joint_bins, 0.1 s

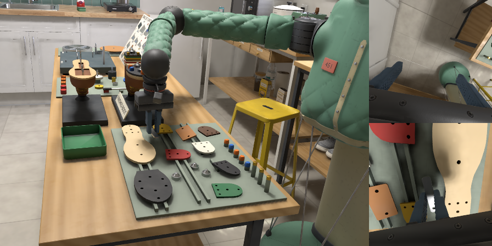R joints 92 44 -98 109 -91 82 -23, 739 -162 847, 0 0 -100, 100 -5 0, 15. L joints 4 110 11 114 114 -95 26, 564 563 1156, 0 0 -100, 0 -100 0, 110. Torso joints 566. Base. Camera 1142 788 1306, -44 -81 -39, -89 45 7

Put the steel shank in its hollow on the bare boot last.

136 129 127 128 135 130 127 21 128 129 129 128 129 128 128 255 126 128 128 128
